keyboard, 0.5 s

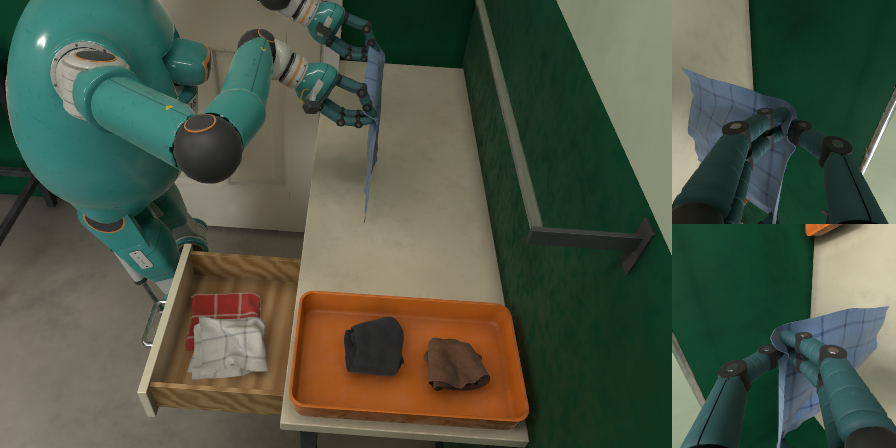R 88 648 907, 86 50 -5, -50 87 2, 0, tips 0 -5 146, 12 3 147, -12 2 146. L 104 638 1126, 87 48 -5, 48 -88 -2, 0, tips 0 6 146, 12 -2 147, -12 -1 147. Base. Camera 1760, 3 72 69, 100 -4 0

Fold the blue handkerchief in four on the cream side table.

R> a31 f8 s48 j10 L> a31 f8 s47 i1 j10
